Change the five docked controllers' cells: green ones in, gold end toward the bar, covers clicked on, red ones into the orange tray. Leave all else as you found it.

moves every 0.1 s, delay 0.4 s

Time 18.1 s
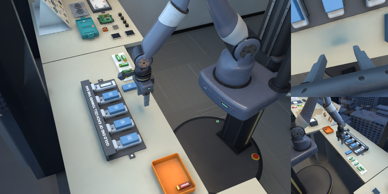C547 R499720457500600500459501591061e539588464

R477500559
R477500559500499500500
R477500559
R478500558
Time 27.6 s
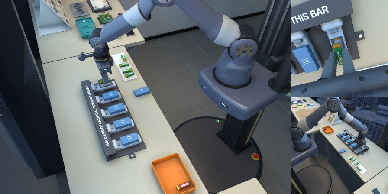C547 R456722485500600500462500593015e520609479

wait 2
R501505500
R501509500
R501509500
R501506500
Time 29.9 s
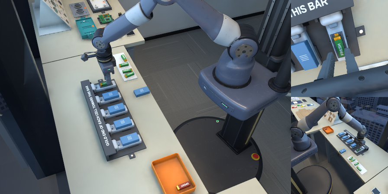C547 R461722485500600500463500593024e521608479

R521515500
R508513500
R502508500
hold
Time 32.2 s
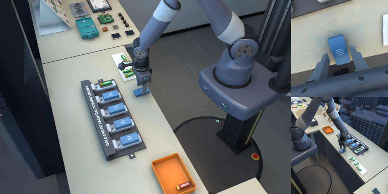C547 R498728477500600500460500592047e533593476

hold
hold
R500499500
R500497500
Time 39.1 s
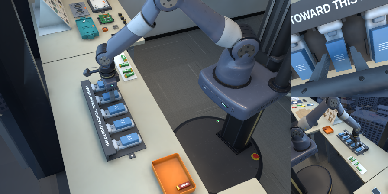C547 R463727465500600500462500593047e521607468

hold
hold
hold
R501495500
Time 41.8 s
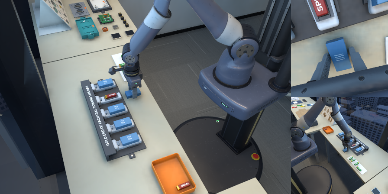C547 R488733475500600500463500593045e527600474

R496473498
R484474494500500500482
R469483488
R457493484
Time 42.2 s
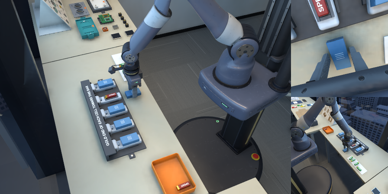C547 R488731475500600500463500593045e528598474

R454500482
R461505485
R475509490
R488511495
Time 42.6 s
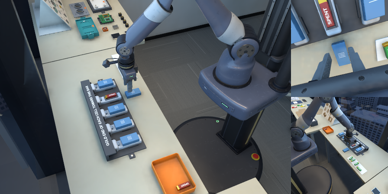C547 R481721472500600500462500593035e531595472

R497511498
R501509500
R501504501
hold
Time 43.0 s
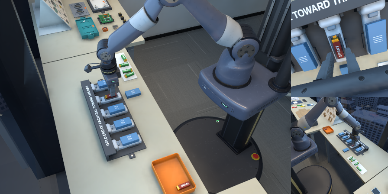C547 R465723466500600500463500593027e523604469

R501500500
R501500500500500500483
hold
hold
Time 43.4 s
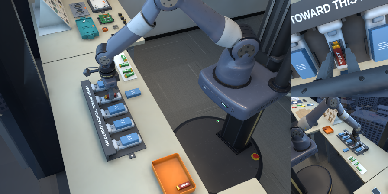C547 R463726465500600500462500593027e521607468

hold
hold
hold
hold
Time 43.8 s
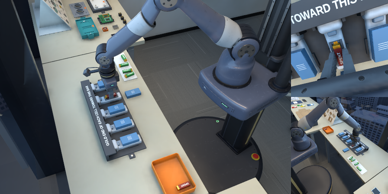C547 R463727465500600500462500593015e521607468

hold
R501491499
R503482496
R510480483
R519484469
R526491456
R531496449
R533499446
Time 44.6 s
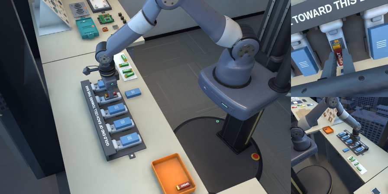C547 R464723464500600500462500593015e523605468

R532499446
R532499446
R533499445500500500500
R533500445
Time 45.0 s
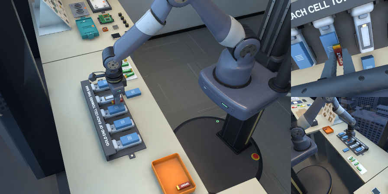C547 R474719447500600500462500593015e529598459

R532500446
R532499446
R532499446
R531499447
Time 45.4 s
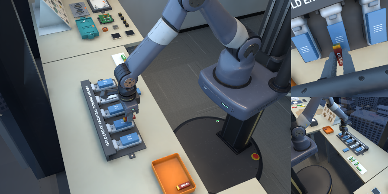C547 R488719423500600500463499593015e537595445

R532500446
R532500446
R532500446
R530500450
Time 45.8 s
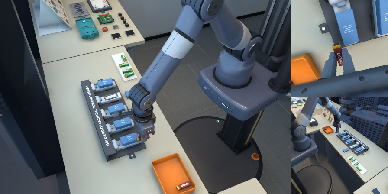C547 R502719400500600501463499593015e544595432

R527502456
R518505469
R510508484
R504505495
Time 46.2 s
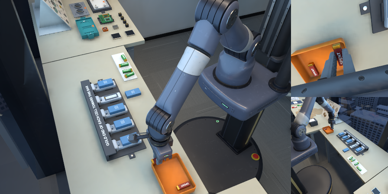C547 R516719376500600501463499593015e552599420

hold
hold
R500499501
hold
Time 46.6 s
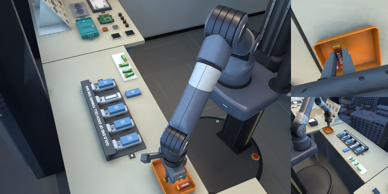C547 R525722362500600500463500593015e557603411

hold
R500499502
R499499502
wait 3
R502506501
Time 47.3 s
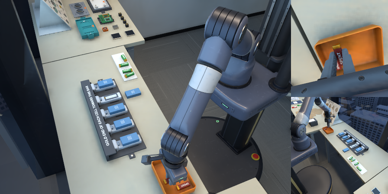C547 R525722361500600500462500593015e557604411

R503513502500501501500
R502518502
R501518501
R500513501
R500508501
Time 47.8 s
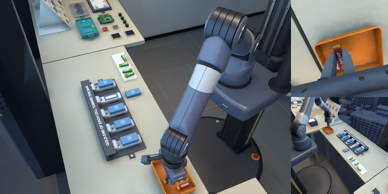C547 R525723362500600500463500593015e557604411

hold
hold
hold
R500499502500500500510
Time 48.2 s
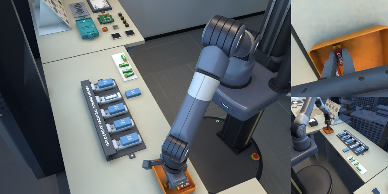C547 R526730362500600500463500593015e555608408

R500498501500500500507
R500489501
R500480502
R498475510
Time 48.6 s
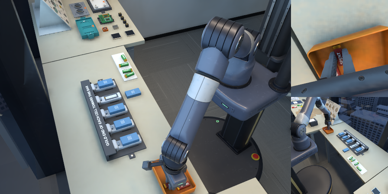C547 R526731362500600500463500593015e555609408

R495476521500499499505
R490483539500497499500
R485492554500495500500
R483497562500492500500
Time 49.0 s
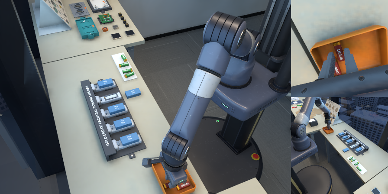C547 R525726362500600500463500593022e556606409

R483499563500489500500
R483499564500487500500
R483499563500485500500
R483499563500482500500
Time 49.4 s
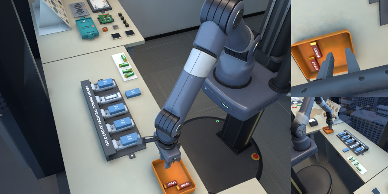C547 R520720380500600500458500591027e554597419

R483500563500480500500
R483499563500480500500
R483499563501480500500
R483499563501480500500
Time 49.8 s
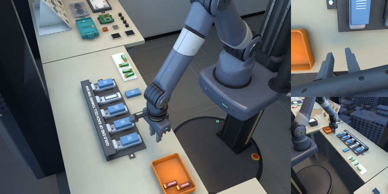C547 R512720407500600499440501580027e549591434

R483500563500480500500
R482500562500479500500
R482500563501479501500
R482500563501480501500
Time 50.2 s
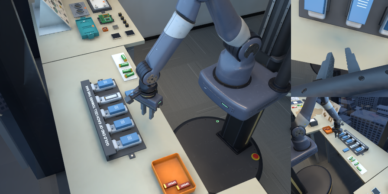C547 R504720435500600499419501559027e543588449

R482500563500480500500
R482500563500479500500
R482500562501480500500
R482500563501480500500
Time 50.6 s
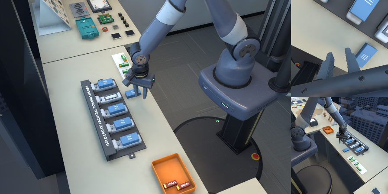C547 R497720462500600499405500532027e538588464

R482500563501480500500
R482500563500480501500
R482500562500481501500
R483500562501483500500
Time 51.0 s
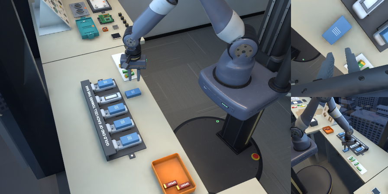C547 R489720489500600499400500502027e535591480

R483501561501485500500
R484505556500488500500
R487509549500491500500
R492513530501494501500
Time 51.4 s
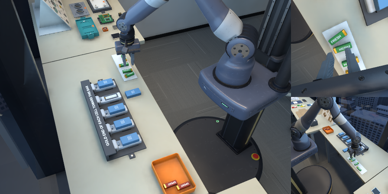C547 R481720516500600499404500474027e533597495

R497514512501496501500
R499509502
R500503500
hold
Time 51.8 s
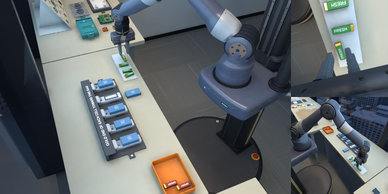C547 R475722537501600499409500459027e529608508

hold
hold
hold
R500499498
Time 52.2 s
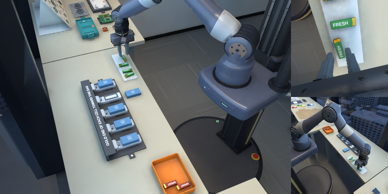C547 R474727540500600500410500456027e528611510

hold
R501499498
hold
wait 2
R501503498
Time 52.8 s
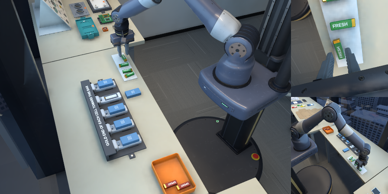C547 R473727540500600500410500456027e528611510

R501508497500501500500
R501510498
R501509499
R501505500
R500502500500500500483
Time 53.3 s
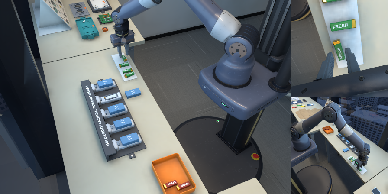C547 R474728539500600500410500456027e528611510

hold
R501500499
hold
R501498499
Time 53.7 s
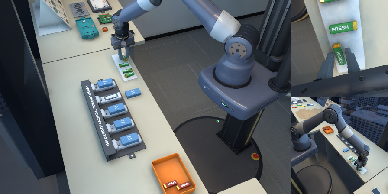C547 R474731539500600500410500457026e527614510

R501490500
R500480498
R499472491500502500500
R498471479500506500500
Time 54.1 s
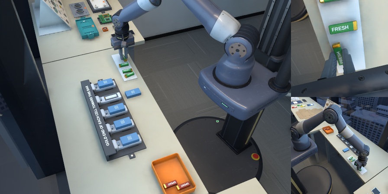C547 R474731539500600500410500457015e526614511

R495480462500515500500
R492492446500525500500
R491498437501535500500
R491499437500541500500
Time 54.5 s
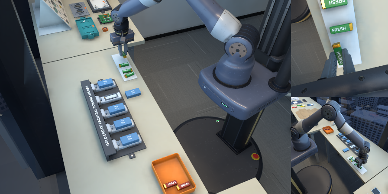C547 R473722537500600500409500459015e529609508

R491499436500544500500
R491500436500545500500
R491499437500544500500
R492499439500543500500
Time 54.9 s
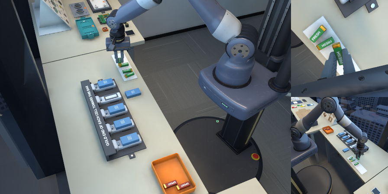C547 R470719513500600501400500499015e528603496

R492500441500542500500
R493502447500539501500
R495505463500529501500
R498508480499518500500
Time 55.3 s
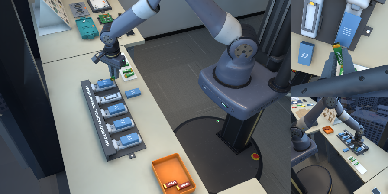C547 R466719486500600500420500560015e526601481

R499506493499509500500
hold
hold
hold
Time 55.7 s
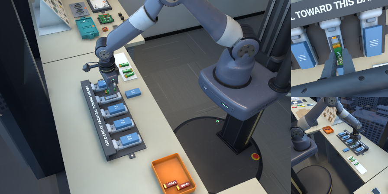C547 R464720467500600501456499590015e524603469

hold
hold
R502499501
hold
R501499501
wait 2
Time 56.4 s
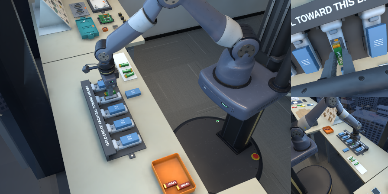C547 R463722465500600500463500593015e523604468

R501505500
R502509500
R502509500
R501506500
R501504500
R501503501
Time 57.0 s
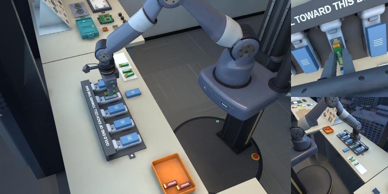C547 R464723465500600500463500593015e523605469

R501502501
hold
hold
R501500500500500500510
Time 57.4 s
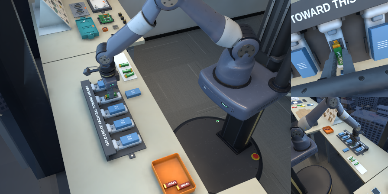C547 R464726465500600500463500593015e521606468

R501500500500500500509
hold
hold
R501496500
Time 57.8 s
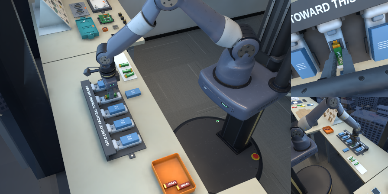C547 R464726465500600500463500593015e521607469

R501489500
R508485503
R519485508
R532489513500500500523
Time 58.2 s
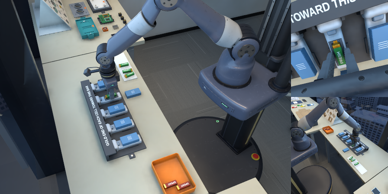C547 R464727465500600500463500593024e521607469

R544494517
R546502518
R538510515
R524515510
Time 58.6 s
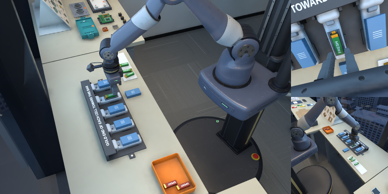C547 R469721468500600500463500593025e525602469

R512514504
R504510501
R501505500
hold
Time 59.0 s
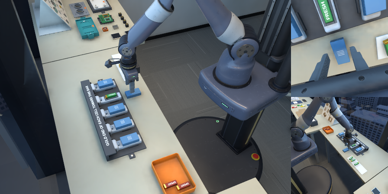C547 R485723474500600500463500593047e532594473

hold
hold
R500503500
R501507500500499500500
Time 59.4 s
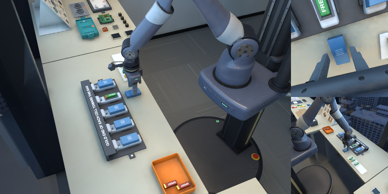C547 R488727475500600500463500593047e530596474

R501512500
R501514501
R500510501
hold
R500500500
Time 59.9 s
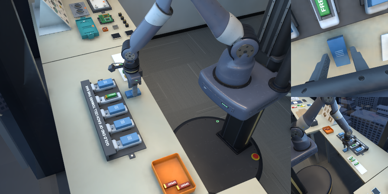C547 R488729475500600500462500593047e529597474

R501500500500500500477
hold
hold
hold
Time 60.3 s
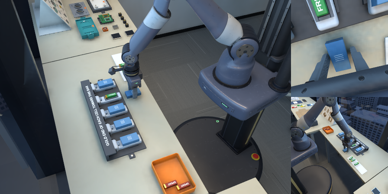C547 R488733475500600500462500593047e526600474

hold
hold
R501498500
R501491500
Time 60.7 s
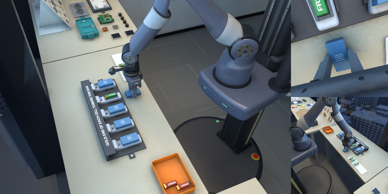C547 R488733475500600500462500593034e526600474

R500482500
R497473499
R492469497
R477477491
R461487484
R454496481
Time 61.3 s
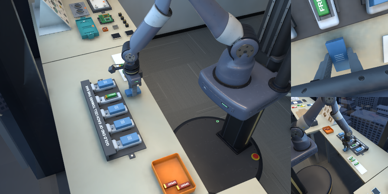C547 R488731475500600500462500593034e529597474

R456501483500501501500
R469504488
R482505493
R493502497
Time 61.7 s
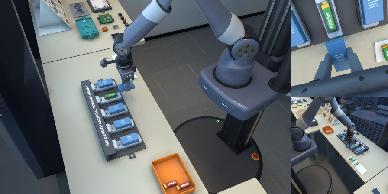C547 R478720471501600500462500593034e530596472

R498500499
hold
hold
R502506500
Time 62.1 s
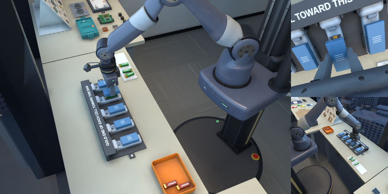C547 R464721465500600500463500593034e524603469

R502512500
R501512501
R501509501
R501508500
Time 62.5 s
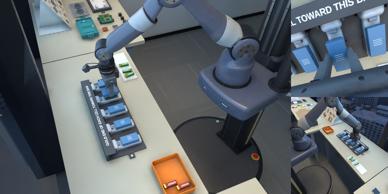C547 R463721465500600500463500593034e523604469

R501508500
R501509500
R501513500
R501515500
